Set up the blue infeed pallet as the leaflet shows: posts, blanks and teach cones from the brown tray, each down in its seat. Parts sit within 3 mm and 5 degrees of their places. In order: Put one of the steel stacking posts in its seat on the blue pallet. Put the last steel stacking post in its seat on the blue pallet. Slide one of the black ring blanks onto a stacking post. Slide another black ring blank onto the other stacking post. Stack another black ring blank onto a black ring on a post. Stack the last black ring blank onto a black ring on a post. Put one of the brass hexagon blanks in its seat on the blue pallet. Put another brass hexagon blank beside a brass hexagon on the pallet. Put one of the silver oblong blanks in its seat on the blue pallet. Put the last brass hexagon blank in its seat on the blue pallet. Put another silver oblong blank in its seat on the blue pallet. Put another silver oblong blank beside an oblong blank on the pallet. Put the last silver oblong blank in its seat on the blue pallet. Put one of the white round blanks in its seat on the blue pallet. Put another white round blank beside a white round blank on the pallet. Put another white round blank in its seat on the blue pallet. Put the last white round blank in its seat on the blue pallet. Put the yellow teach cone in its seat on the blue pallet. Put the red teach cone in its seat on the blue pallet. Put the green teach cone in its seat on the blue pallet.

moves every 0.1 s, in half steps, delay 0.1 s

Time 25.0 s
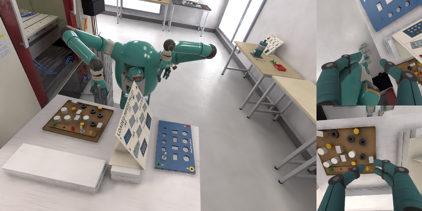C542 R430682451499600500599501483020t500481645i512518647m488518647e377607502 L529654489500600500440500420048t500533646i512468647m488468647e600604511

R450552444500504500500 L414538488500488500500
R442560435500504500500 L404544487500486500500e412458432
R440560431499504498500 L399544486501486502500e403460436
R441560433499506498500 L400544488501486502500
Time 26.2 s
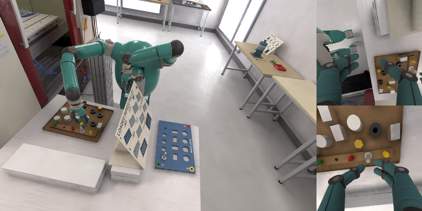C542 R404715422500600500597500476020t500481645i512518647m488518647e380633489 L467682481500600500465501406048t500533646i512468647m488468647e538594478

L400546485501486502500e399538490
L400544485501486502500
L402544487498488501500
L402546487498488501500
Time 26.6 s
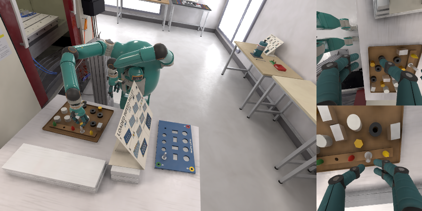C542 R404715422500600500597500476020t500481645i512518647m488518647e380633490 L446692478501600501475501403048t500533646i512468647m488468647e515602476

L399544486498486501500
L399544486498486501500
L400546488499486503500
L406554486499486503500
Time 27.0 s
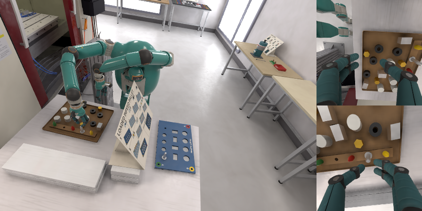C542 R404715422500600500597500476020t500481645i512518647m488518647e380633490 L424702475501600501485501401048t500533646i512468647m488468647e495615480

L418564486498488501500
L442580491498492501500
L466590495
L485572495
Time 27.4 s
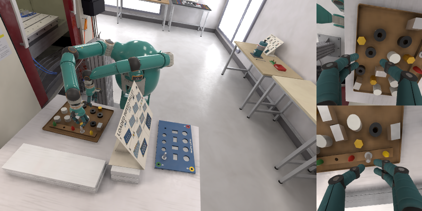C542 R404715422500600500597500476020t500481645i512518647m488518647e380633489 L409717473501600501492501400048t500533646i512468647m488468647e478634487

L496548498
L502522499
hold
L501500497
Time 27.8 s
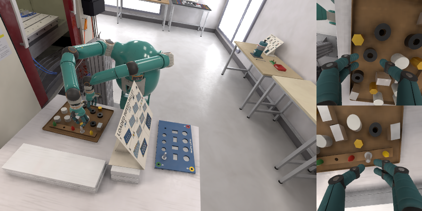C542 R404715422500600500597500476020t500481645i512518647m488518647e380633490 L408726473500600500492500400048t500533646i512468647m488468647e476643489

hold
hold
hold
R495514503 L499508498500498500500
R489532505 L500518496
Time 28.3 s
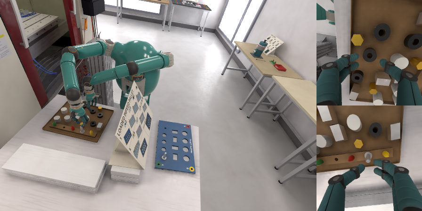C542 R404716423500600500597500476020t500481645i512518647m488518647e380633490 L408727472500600500493500400048t500533646i512468647m488468647e476644489

R489556505 L500532496
R496568500t500504500i500495500m500495500e505532492 L498540497t500496500i500504500m500505500
R500560500e509528492 L499536498t500492500i500507500m500507500
R502542499t500505500i500494500m500494500e507522496 L500522500t500496499i500503499m500503499
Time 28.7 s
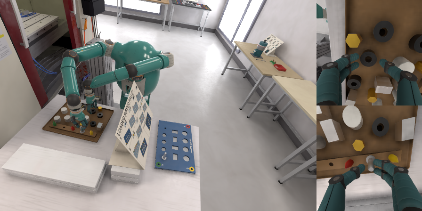C542 R403729423500600501597500476014t500484645i512515647m488515647e381640488 L408734472500600500493500400042t500530646i512471647m488471647e475650491

R502522499t500505500i500495500m500496500 L500510500t500497500i500502500m500503500
Rt500502499i500498499m500498499 Lt500495500i500505500m500505500
Rt500504498i500496498m500496498 Lt500496500i500504500m500504500
Rt500505497i500495497m500496498 Lt500499500i500500501m500501500
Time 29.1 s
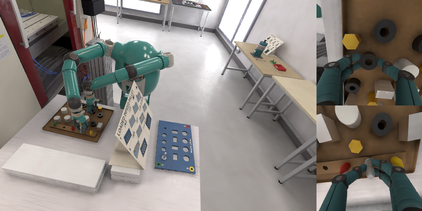C542 R403732423500600500597500476008t500487645i512513647m488512647e381642488 L408735472500600500493500400035t500527646i512474647m488474647e474651491

Lt500495498i500503499m500503499
Rt500507498i500494498m500496499 Lt500491497i500506498m500507498
Lt500488496i500509497m500509497
Rt500506498
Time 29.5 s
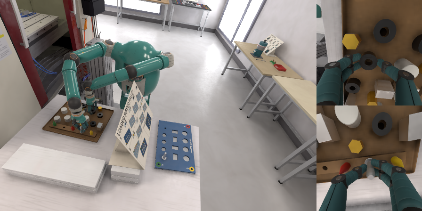C542 R403732423500600500597500476006t500488644i512512646m488510646e381642488 L408735471500600500493500400034t500525645i512474646m488475646e474651491

Rm500496499 L500498500t500488497i500509498m500509498
R500500500 L500486500
L500468500
L502438499t500489497
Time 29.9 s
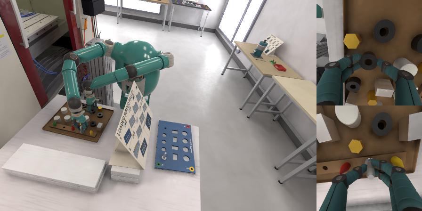C542 R403732423500600500597500476006t500488645i512512646m488510646e381642488 L407732471500600500493500400033t500525645i512474646m488475646e475648491

L503416501
L507400496
R500498500 L515398493500498500500
R500490500 L530402484
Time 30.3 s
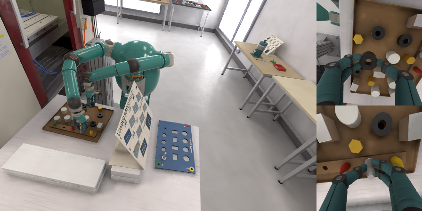C542 R403732423500600500597500476006t500488645i512512646m488510646e381642488 L408715471500600500493500400033t500525645i512474646m488475646e477637488

R500476500 L544408477
R500454500 L556414469500498500500
R501432502 L562418468500496500500e562428478
R506420506499500498500t500507497i500493498m500495498 L564424467
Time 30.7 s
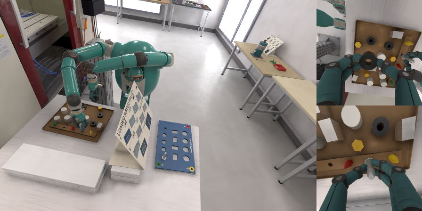C542 R403724423500600500597500476006t500488645i512512646m488510646e380639489 L419695466499600499495499400033t500525645i512474646m488475646e488621482

R512414511t500508496i500492497m500494497e491446515 L566422465502498499500
R526418522t500509496i500491497m500493497 L564422467502496499500
R540426529 L564420467
R551438539 L564422467
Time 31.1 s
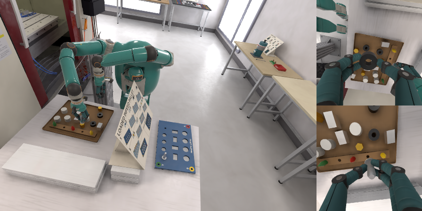C542 R407707426501600499597499476005t500488644i512511646m488510646e378628492 L433678459499600500498500400033t500525645i512474646m488475646e502608479

R556444543 L564422467501498497500
R558450546e506456513 L563422465499496498500
R559450545 L563420465500496500500
R560448547 L566422465500496500500
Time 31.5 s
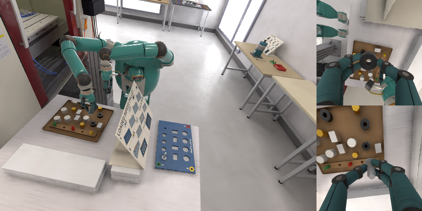C542 R419695436500600499597499476005t500489644i512511647m488510646e378618496 L446661451499600499500499400033t500525645i512474646m488475646e515600478

R560448547502498499500 L566422465
R559450545 L562422468499498498500
R559450545 L561422466501496497500
R560450547501500502500e523462507 L563420465
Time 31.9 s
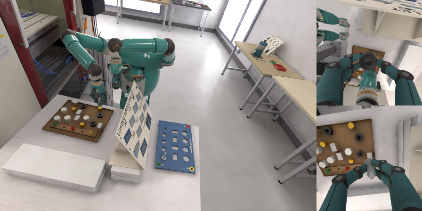C542 R432684445501600499597499477005t500489644i512511647m488510646e380610498 L461644444500600499502499400033t500525645i512474646m488475646e525594479

R559450545e529458508 L563422465500498500500
R559450545500498500500 L564424467500496500500
R559448545 L559428470
R560452547 L543448478499498498500
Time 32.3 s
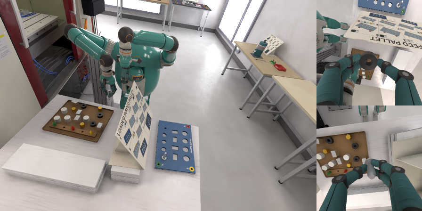C542 R446673455500600499597499477005t500489644i512511647m488510646e385602500 L474627437499600500505500400033t500525645i512474646m488475646e530591481

R559448545 L525466484
R558448544 L514484491
R558450544e538462511
R557452542
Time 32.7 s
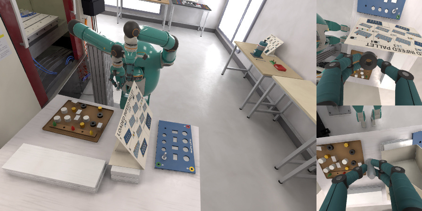C542 R459662465501600499597499478005t500489644i512511647m488510646e392596501 L480621434500600500505500400033t500525645i512474646m488475646e530590482

R552456538501498502500
R537468529
R523482518
R510492508
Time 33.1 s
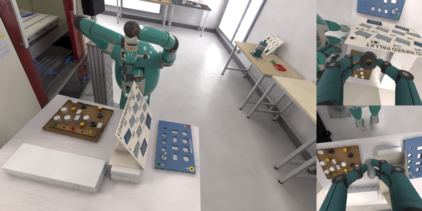C542 R469654472500600499598500479005t500489644i512511647m488510646e400589503 L480621434500600500505500400033t500525645i512474646m488475646e530590482

hold
hold
hold
Ri500491496m500494498 B500502499
B499506496
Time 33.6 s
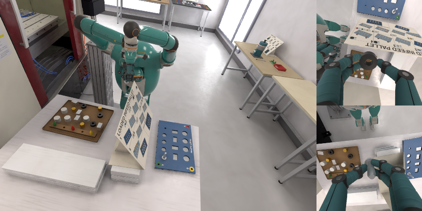C542 R469653473500600500598500479005t500489644i512511647m488510646e401589503 L480621434500600500505500400033t500525645i512474646m488475646e530590482

B498511492
B497517487
B497523483
B496527480
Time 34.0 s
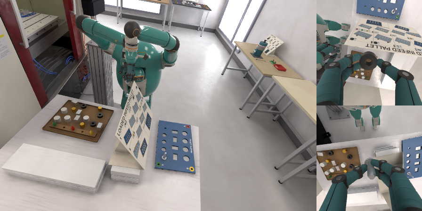C542 R471653473500600500597500476005t500488644i512511646m488510646e404589505 L481621434500600500503500400033t500525645i512474646m488475646e532590481

B496531478
B496534476
B495536474
B495536474
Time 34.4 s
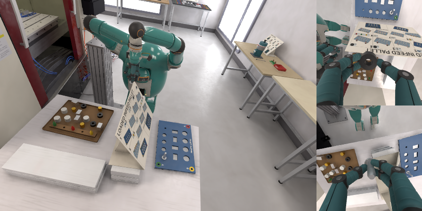C542 R479653474500600500595500470005t500488644i512511646m488510646e413589509 L486621434500600500496500400033t500525645i512474646m488475646e540590477

B495535474
R500498500 B496533476
B496530477
B496527480
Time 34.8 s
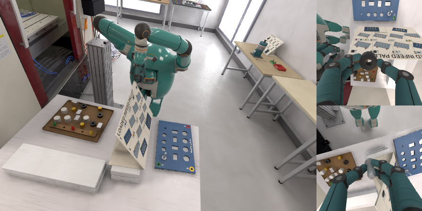C542 R488653474500600500593500463005t500488644i512511646m488510646e425589515 L492621434500600500489500401033t500525645i512474646m488475646e549590472

B497523483
B497518487
B498512491
B499506495
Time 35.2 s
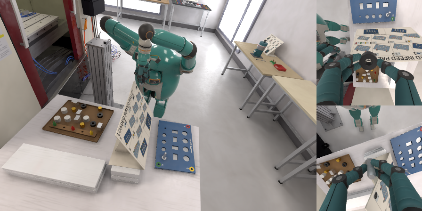C542 R495653473500600500591500458005t500488644i512511646m488510646e434589518 L496621433500600500483500401033t500525645i512474646m488475646e555590469

hold
hold
hold
hold
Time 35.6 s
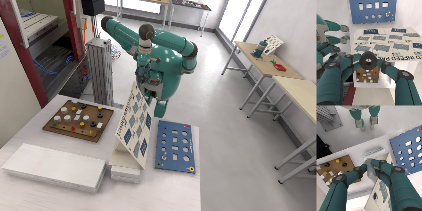C542 R495653473500600500590500457005t500488644i512511646m488510646e435589518 L496621433500600500482500402033t500525645i512474646m488475646e555590468

R502500499 L503502498
R508508497 L507514493
R518518491 L516530485
R534536483 L531552471500498500500
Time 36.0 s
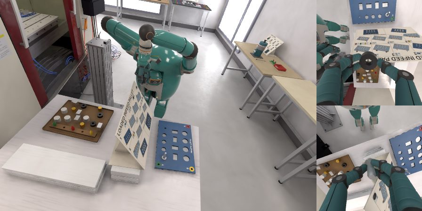C542 R495654473500600500590500457005t500488644i512511646m488510646e435589517 L496622433500600500482500402033t500525645i512474646m488475646e557590468

R549550476 L544572458500496500500
R559560474500498500500e553520457 L551584453503496501500
R563562472500498500500 L553586452501496502500
R561562473 L551586453500496500500
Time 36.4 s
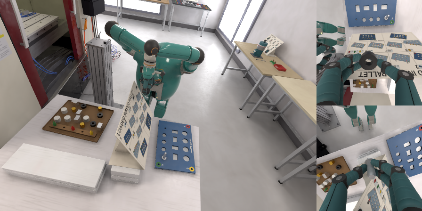C542 R505664469500600500591500458005t500488644i512511646m488510646e443593509 L505637425500600500484500401033t500525645i512474646m488475646e567595461

R561564473 L550588452
R562564470500498500500e564536462 L550588452500498500500
R562564470e566538465 L550586452500496500500
R563564472e565544468 L553588452
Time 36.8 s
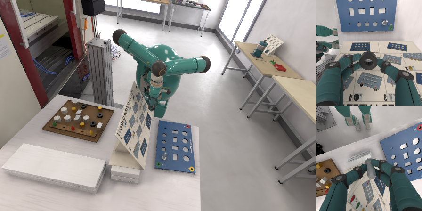C542 R518678462499600501591501458005t500488644i512511646m488510646e457600500 L516656414500600500486500401033t500525645i512474646m488475646e577603455

R563562472e564550471 L550586452501496502500
R562562470e566552477 L550586452
R563566472499498498500e567558479 L550590452500496500500
R562564470e569558485 L550586452
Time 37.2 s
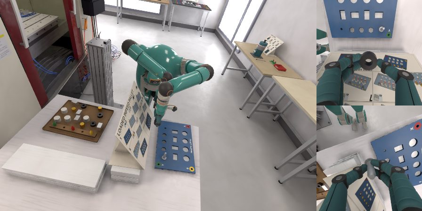C542 R532692456499600501591501459005t500488644i512511646m488510646e472611493 L527675404500600501489501401033t500525645i512474646m488475646e584612451

R558568473 L553588452500496500500
R552572477500498500500 L551584453500496500500
R540578482 L548588453
R526582488 L543592459500498500500
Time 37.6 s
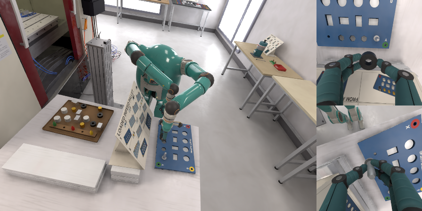C542 R545707451499600501592501460005t500488644i512511646m488510646e486626491 L538694394500600502492502400033t500525645i512474646m488475646e586623448

R512576493e523552499 L535588466500496500500
R505558497e514534500 L522570479
R500536500e506520501 L509546492
R498516501 L502522499
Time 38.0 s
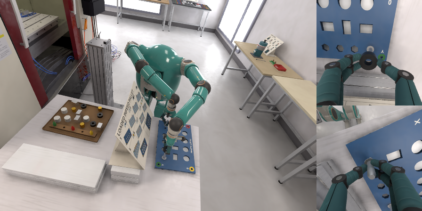C542 R548723449499600502592501460005t500488644i512511646m488510646e493638490 L546712386500600502494502400033t500525645i512474646m488475646e586635445

L500508500
hold
hold
hold
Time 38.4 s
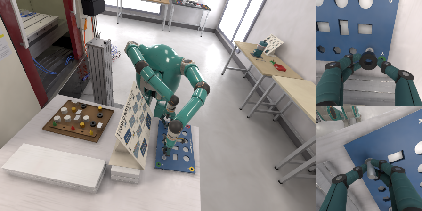C542 R548725449499600501592501460005t500488644i512511646m488510646e493640491 L546715386500600502494502400033t500525645i512474646m488475646e585636445

R500506500493500493500 L499502498
R500512500488500489500 L498506497499500498500
R497514499490500492500 L499512498
R498514501 L500518500
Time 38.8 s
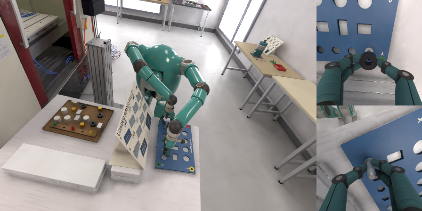C542 R548727449504600496592494460005t500488644i512511646m488510646e490638490 L546716386501600501494501400033t500525645i512474646m488475646e584637445

R500516500 L503532501
R500516500 L500544500
R500510500 L499552498
L500550500
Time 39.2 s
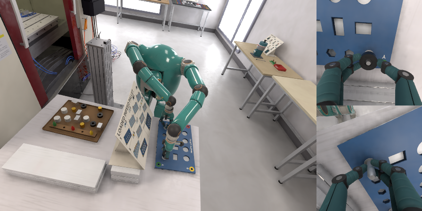C542 R548730449505600495591493460005t500489644i512511646m488510646e489640489 L546724386501600502494502400033t500525645i512474646m488475646e584640444

L500536500
L500522500
L500510500
hold
